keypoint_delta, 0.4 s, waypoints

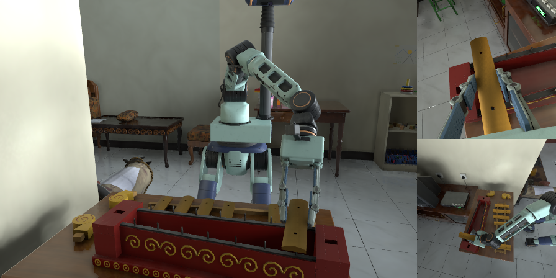R 189 324 637, -21 74 -64, -95 1 31, 43. Base. Camera 1202, 0 23 97, 100 1 0

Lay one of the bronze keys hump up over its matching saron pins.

R500520500480500507520500493 B500500500
